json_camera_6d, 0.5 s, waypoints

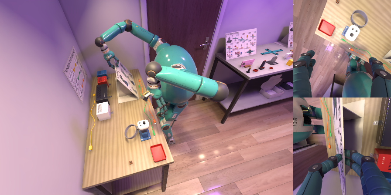R -269 -276 1156, 37 62 69, -90 43 9, 0, tips 0 -8 145, 12 7 146, -12 7 146. L 45 48 730, 7 72 69, -65 -49 57, 126, tips 0 75 145, 12 -74 147, -12 -74 147. Base. Camera 837, -7 -72 -69
{"right": {"position": [-0.269, -0.276, 1.156], "rotation": [0.244, 0.656, -0.714, -0.896, 0.434, 0.093], "gripper": 0.000, "thumb": [0.000, -0.008, 0.145], "index": [0.012, 0.007, 0.146], "middle": [-0.012, 0.007, 0.146]}, "left": {"position": [0.045, 0.048, 0.730], "rotation": [-0.754, 0.491, -0.435, -0.653, -0.494, 0.574], "gripper": 0.126, "thumb": [0.000, 0.075, 0.145], "index": [0.012, -0.074, 0.147], "middle": [-0.012, -0.074, 0.147]}, "base": [0.000, 0.000, 0.000]}

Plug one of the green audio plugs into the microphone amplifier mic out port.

{"right": {"position": [-0.268, -0.276, 1.156], "rotation": [0.244, 0.656, -0.714, -0.896, 0.434, 0.092], "gripper": 0.012, "thumb": [0.000, -0.016, 0.145], "index": [0.012, 0.016, 0.146], "middle": [-0.012, 0.016, 0.146]}, "left": {"position": [0.045, 0.048, 0.730], "rotation": [-0.755, 0.491, -0.435, -0.653, -0.494, 0.574], "gripper": 0.126, "thumb": [0.000, 0.075, 0.145], "index": [0.012, -0.074, 0.147], "middle": [-0.012, -0.074, 0.147]}, "base": [0.000, 0.000, 0.000]}
